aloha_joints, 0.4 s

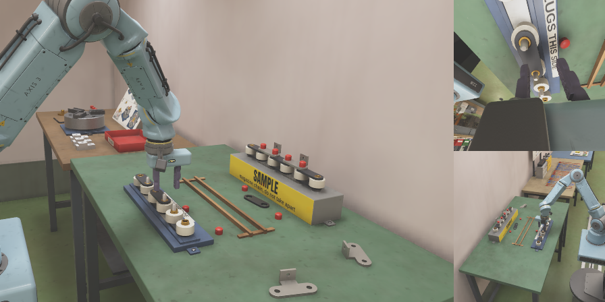R joints 28 34 48 119 -49 50 -55, 489 60 79, 1 2 -100, 99 -11 1, 40. Torso joints 532. Base. Camera 132 -848 454, 50 82 -28, 86 -50 5
[0.497, 0.594, 0.838, 2.069, -0.862, 0.864, -0.951, 0.55, 0.532, 0.000, 0.000, 0.000]

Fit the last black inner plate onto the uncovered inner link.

[0.462, 0.616, 0.778, 1.972, -0.794, 0.883, -0.780, 0.58, 0.532, 0.000, 0.000, 0.000]
